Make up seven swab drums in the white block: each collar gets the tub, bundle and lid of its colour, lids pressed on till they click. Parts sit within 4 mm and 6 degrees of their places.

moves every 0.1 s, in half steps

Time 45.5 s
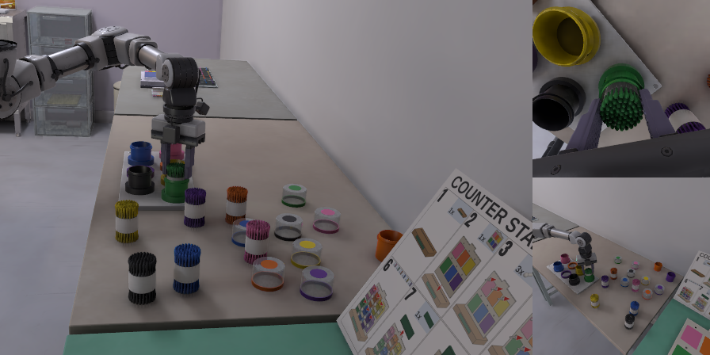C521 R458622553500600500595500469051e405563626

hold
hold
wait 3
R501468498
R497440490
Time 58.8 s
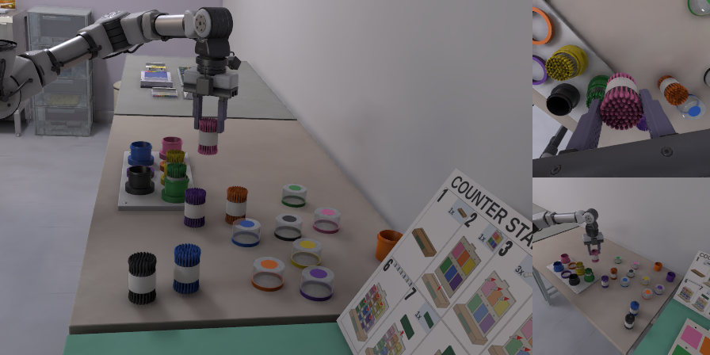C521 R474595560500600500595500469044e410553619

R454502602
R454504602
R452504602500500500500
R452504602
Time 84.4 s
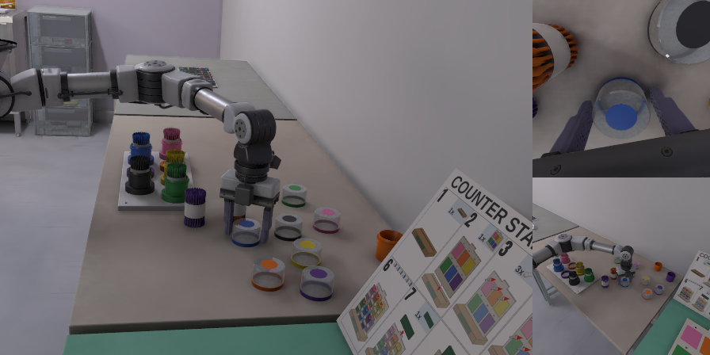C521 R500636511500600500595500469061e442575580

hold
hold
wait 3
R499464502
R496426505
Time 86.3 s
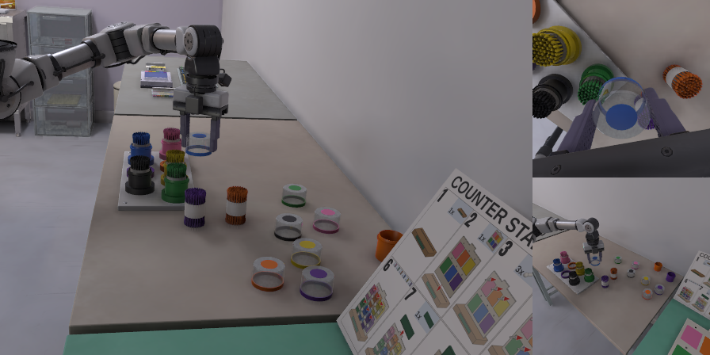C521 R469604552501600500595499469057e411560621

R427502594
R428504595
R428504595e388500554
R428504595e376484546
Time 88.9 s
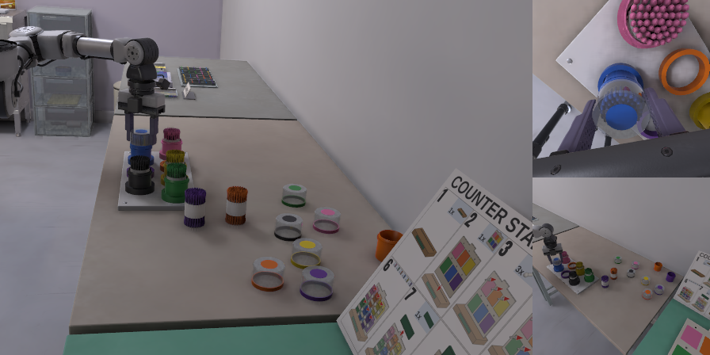C521 R428621606500600500596500472056e345570642

R500510500500492500500
R500514500500518500500
R500522500500520500500
R500532500
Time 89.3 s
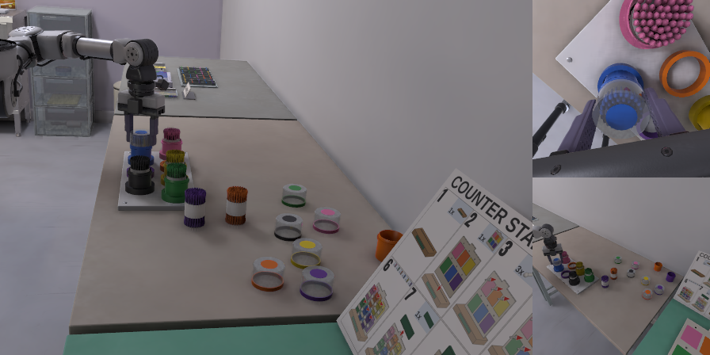C521 R428622606500600500596500470056e345570642

R500534500500504500500
hold
hold
R500504500
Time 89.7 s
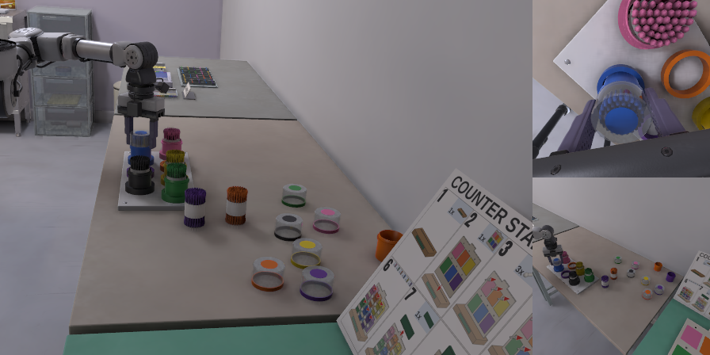C521 R428624606500600500595500469056e345571642

R500490500
R500488500
R500490500
hold
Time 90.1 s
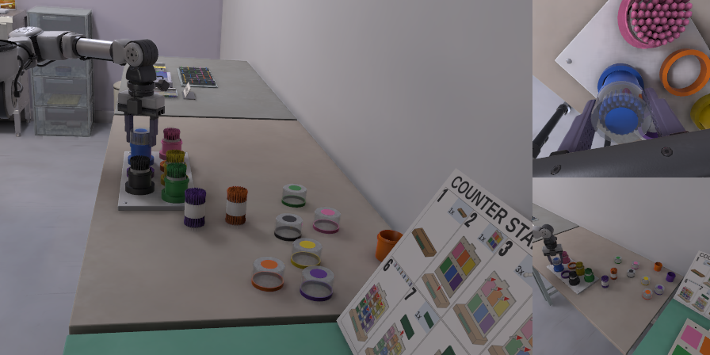C521 R428622606500600500595500469056e345571642

hold
R500506500
R500510500500500500515
R500508500
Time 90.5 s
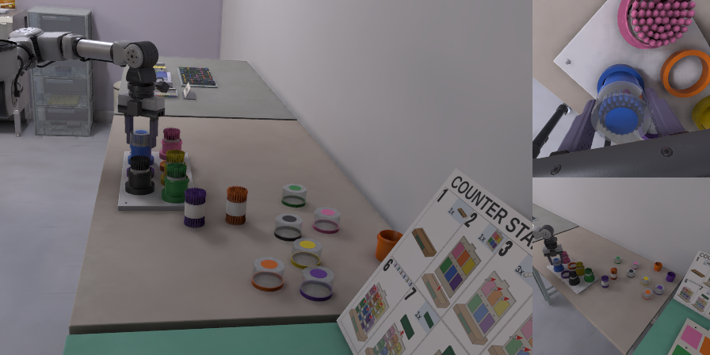C521 R428623606500600500595500469056e345571642

hold
hold
hold
hold
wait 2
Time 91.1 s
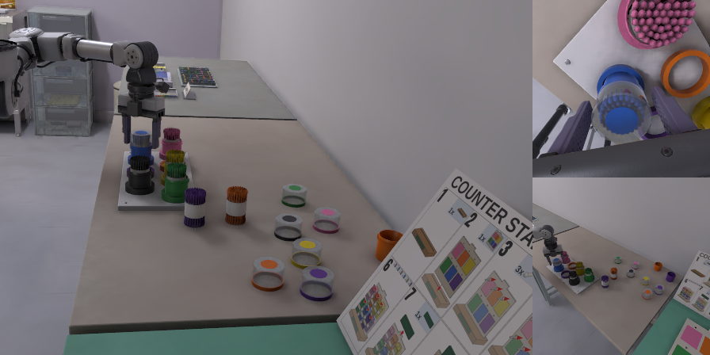C521 R428623606500600500595500469071e345571642

R500466500
R505434498
R533430487
R567448474
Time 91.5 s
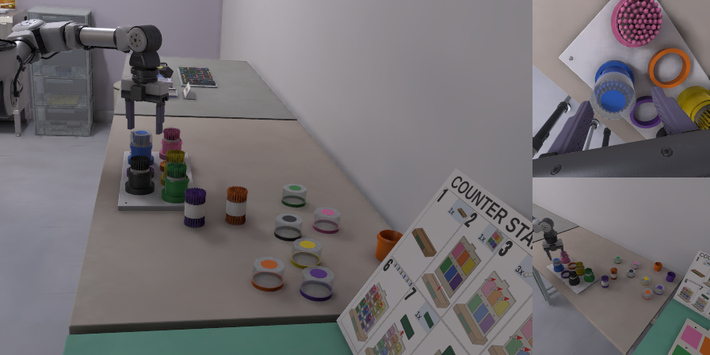C521 R432612604500600500595500469071e348566641

R592468464
R601482458
R604492455
R605496458
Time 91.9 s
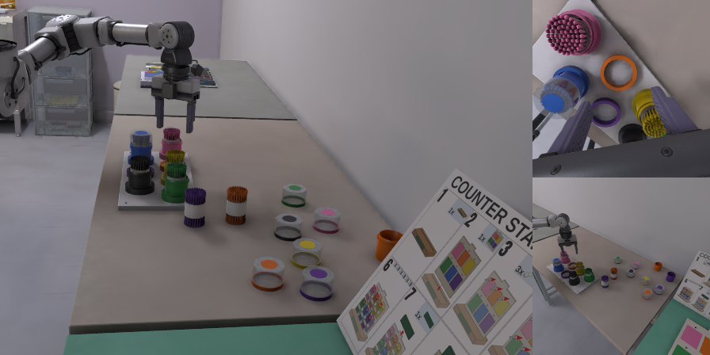C521 R453608595500600500595500469071e371560639

R605500458
R603504457
R605506458
R604508460
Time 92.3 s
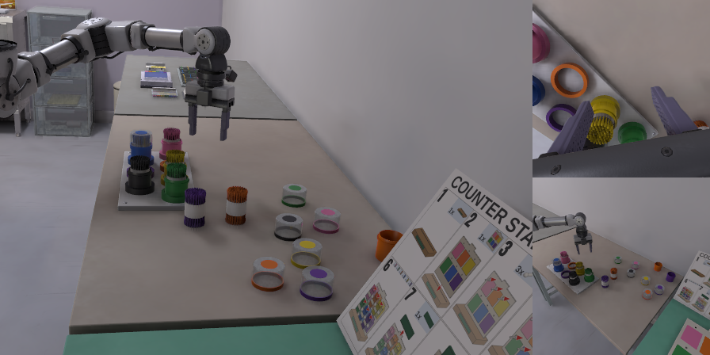C521 R475609586500600500595500469071e394560632

R604510460
R605512458
R605514458
R603518459
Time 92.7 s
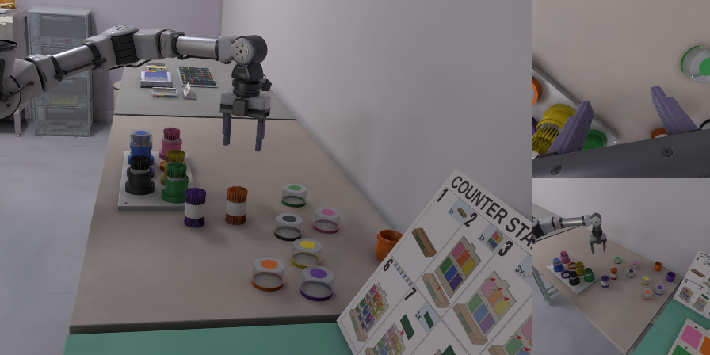C521 R497611577500600500595500469071e414561619

R602522461
R602528461
R602536461500500500500
R596542465
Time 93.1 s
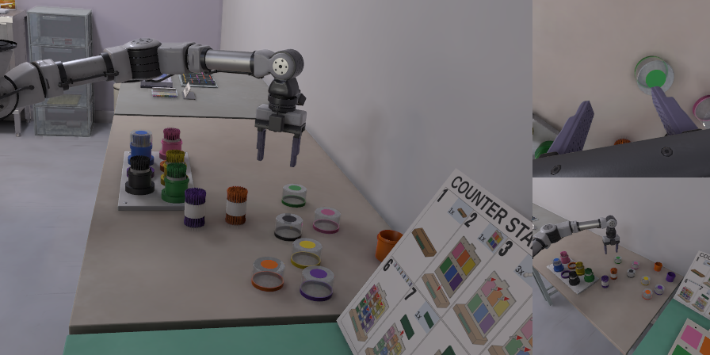C521 R518616569499600499595501469071e431566600

R576550473
R552554481
R529538491
hold
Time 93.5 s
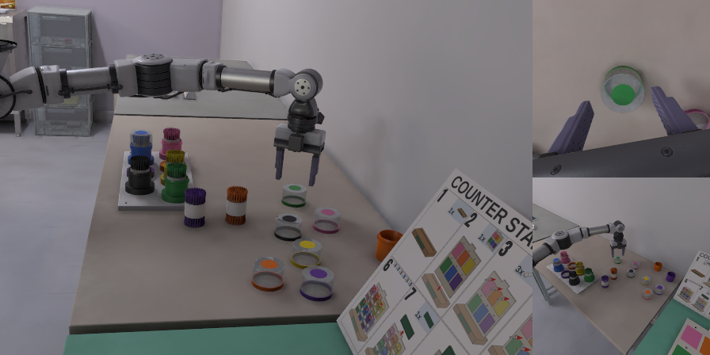C521 R528625565499600500595500469071e440572585

R501502503
hold
hold
hold
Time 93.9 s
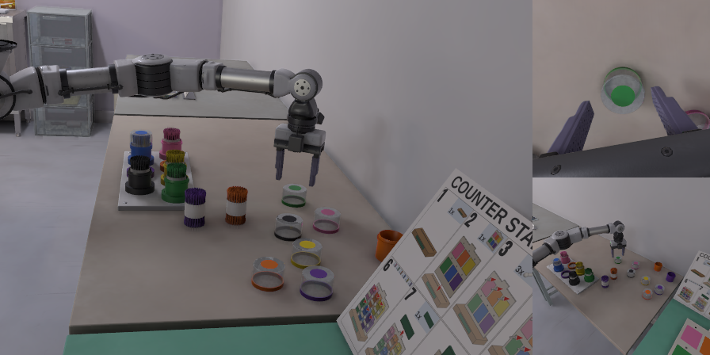C521 R528625565500600500595500469071e440572585

R502530501
R504560500
R503562497
R501540498
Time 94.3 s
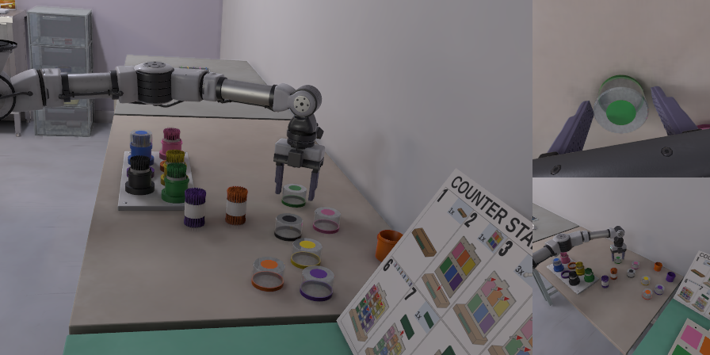C521 R528635565500600500595500469071e440576585

R500516500
R499506502
hold
R500500500500500500484
hold
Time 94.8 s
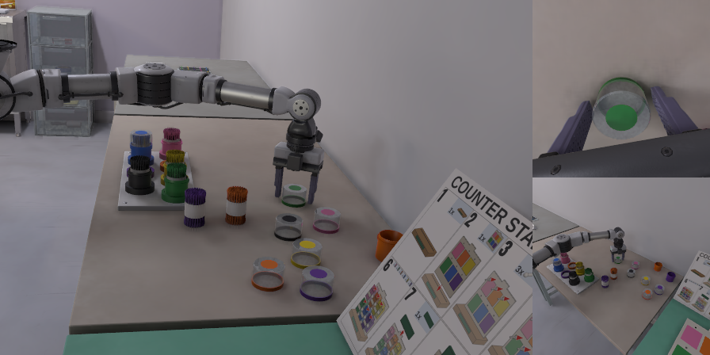C521 R528636565500600500595500469071e440577585

hold
hold
hold
hold
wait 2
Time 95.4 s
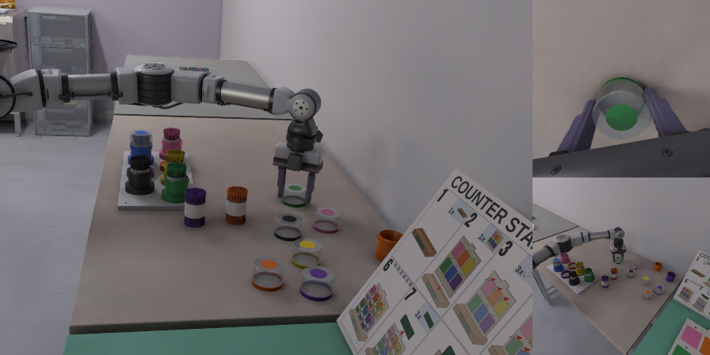C521 R528636565500600500595500469057e440577585

R496468499
R490434498
R470410495
R450408492
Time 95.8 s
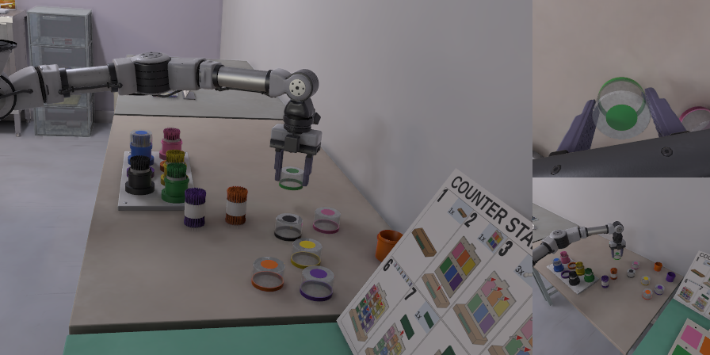C521 R524623564500600500595500469057e438571589

R430416489
R414430485
R404444482
R398454481
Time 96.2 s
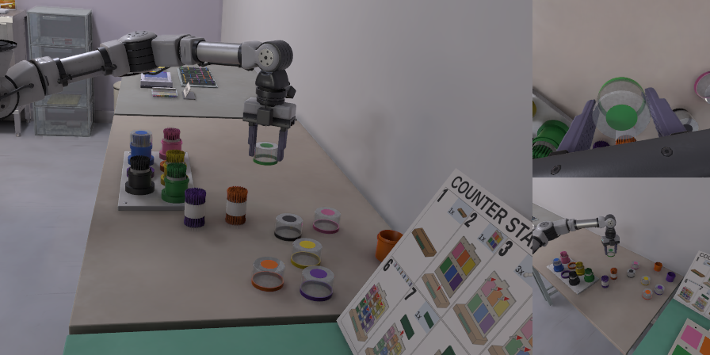C521 R506609561501600500595500469057e428562603

R394466482
R392474481
R390484480
R388492480
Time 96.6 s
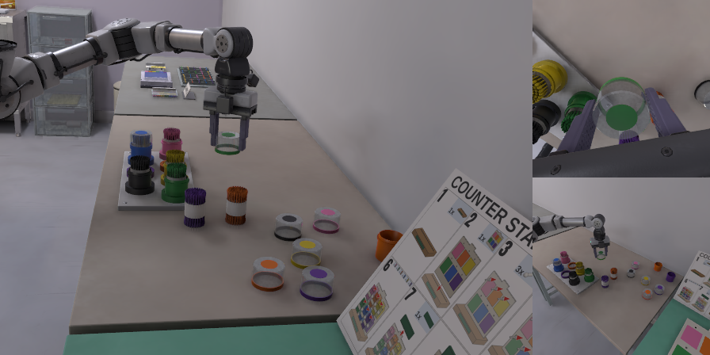C521 R484604557501600500595500469057e416557615

R388500480
R391506479
R404514482
R422520486
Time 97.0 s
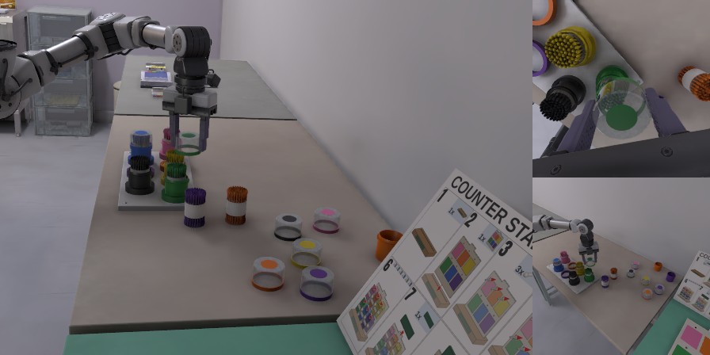C521 R462606554500600500595500469057e406555623

R454526492
R484528496
R499522497
hold
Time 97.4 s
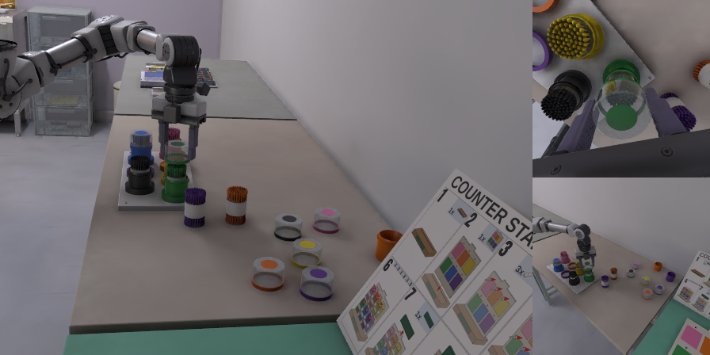C521 R459611553500600500595500469057e404557625

R500502500
hold
hold
R500512500
R501526498500504500492
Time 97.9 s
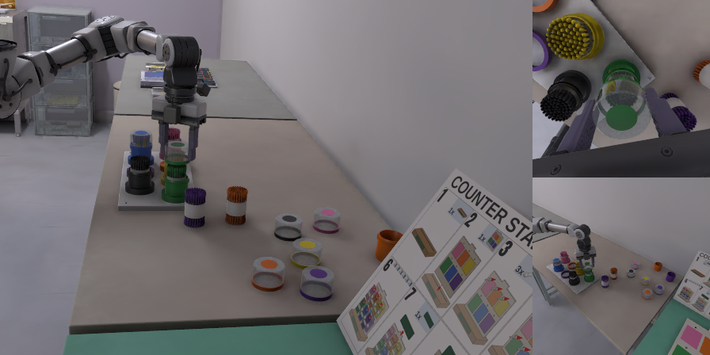C521 R459612553500600500595500469057e404557625

R501540498500516500500
R500544500500524500500
R500538500501506498500
R500526500501480498500
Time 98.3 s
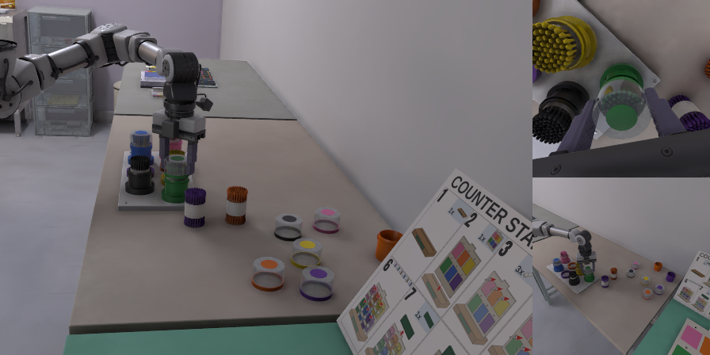C521 R459620553500600500592500460057e405562626

R500514500500464500500
R498508499500466500500
R500510500500492500500
R500514500500518500500
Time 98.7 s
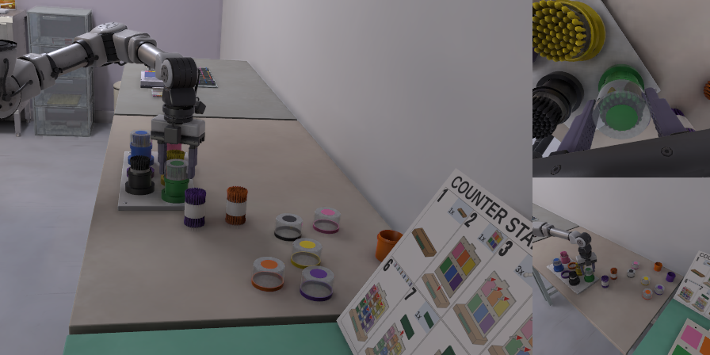C521 R459622553500600500597500478057e405561626

R500524500500522500500
R500532500
R499534502
hold
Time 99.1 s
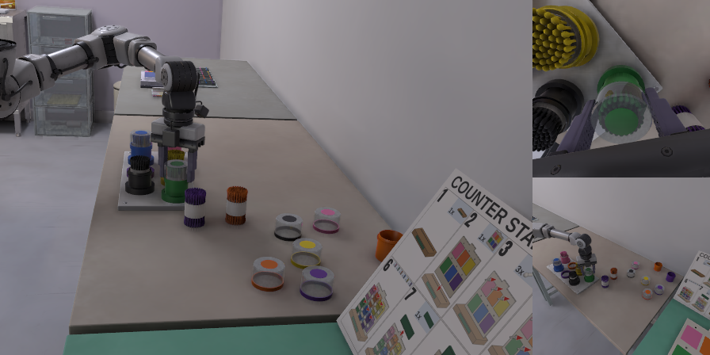C521 R459624553500600500595500469058e405563626

hold
R500504500
R500492500
R500488500
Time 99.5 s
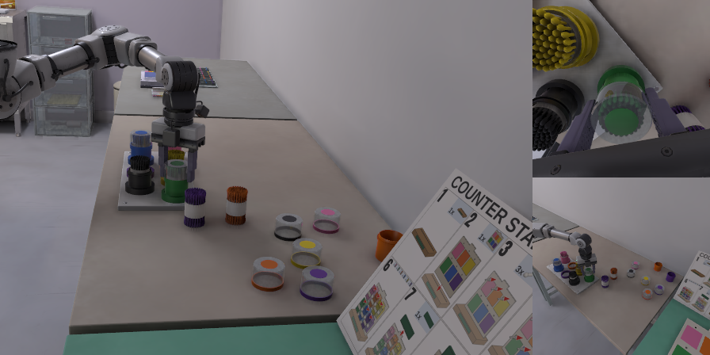C521 R459623553500600500595500468057e405563626

R500490500500500500500
hold
hold
hold
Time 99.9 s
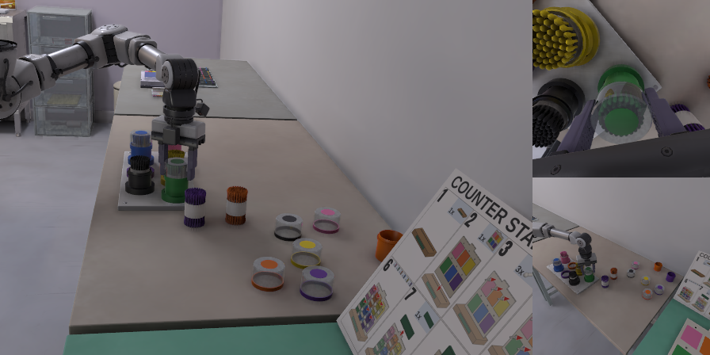C521 R459622553500600500595500469057e405562626

R500504500
R500510500500500500515
hold
R500504500
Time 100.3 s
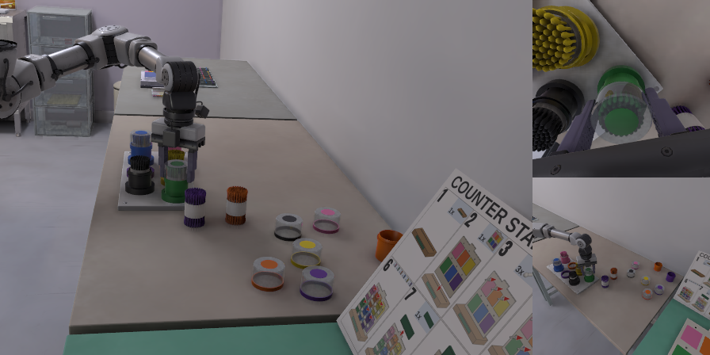C521 R459624553500600500595500469061e405563626

R500500500
hold
hold
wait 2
R500464500
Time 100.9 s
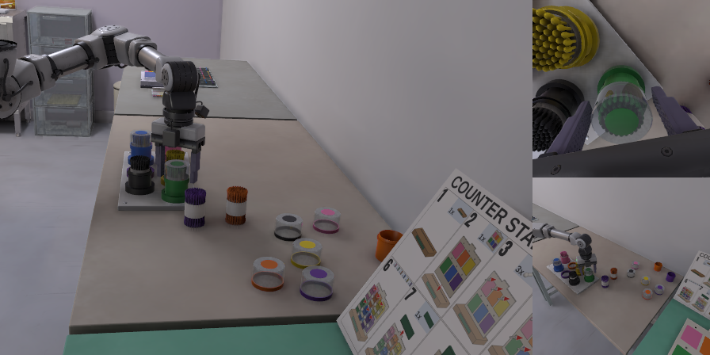C521 R458623553500600500595500469072e405563626

R505432498
R534428483
R566448467
R589470456
